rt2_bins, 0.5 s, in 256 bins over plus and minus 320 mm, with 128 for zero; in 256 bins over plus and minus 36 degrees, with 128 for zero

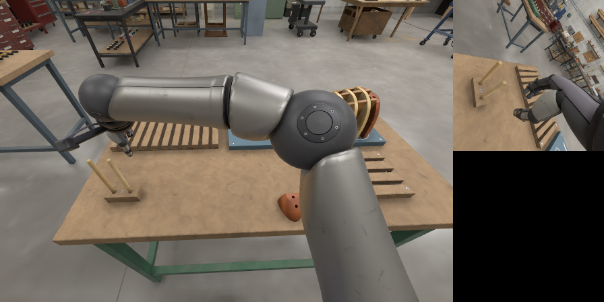R 463 239 210, 0 -1 -100, 82 58 0, 32, tips 13 17 105, 20 62 105, 6 61 105, -8 34 56. Base. Camera 130 0 534, 69 -2 -72, -3 -100 0

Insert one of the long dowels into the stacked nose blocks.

0 128 128 128 128 128 128 154 128 128 128 128 128 128 128 128 128 128 128 128 122 149 128
